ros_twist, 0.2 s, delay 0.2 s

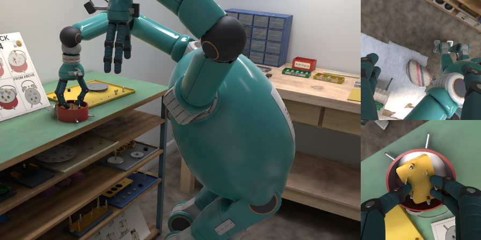R 520 -51 59, 1 0 -100, 73 69 1, 28, tips 0 -23 146, 12 22 147, -12 22 147. L 247 362 328, 0 0 -100, 0 -100 0, 126, tips 0 75 145, 12 -74 147, -12 -74 147. Base. Camera 14 1334 559, 8 -93 -36, -99 -11 6

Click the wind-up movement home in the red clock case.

right_twist: {linear: {x: 0.000, y: 0.000, z: 0.057}, angular: {x: 0.00, y: 0.00, z: 0.00}}
right_gripper: {position: 0.057}
right_thumb: {thumb_x: 0.000, thumb_y: -0.073, thumb_z: -0.004}
right_index: {index_x: 0.000, index_y: 0.080, index_z: -0.004}
right_middle: {middle_x: 0.000, middle_y: 0.075, middle_z: -0.004}
left_twist: {linear: {x: 0.000, y: 0.000, z: 0.000}, angular: {x: 0.00, y: 0.00, z: 0.00}}
left_gripper: {position: 0.126}
left_thumb: {thumb_x: 0.000, thumb_y: 0.000, thumb_z: 0.000}
left_index: {index_x: 0.000, index_y: 0.000, index_z: 0.000}
left_middle: {middle_x: 0.000, middle_y: 0.000, middle_z: 0.000}
cmd_vel: {linear: {x: 0.000, y: 0.000}, angular: {z: 0.00}}
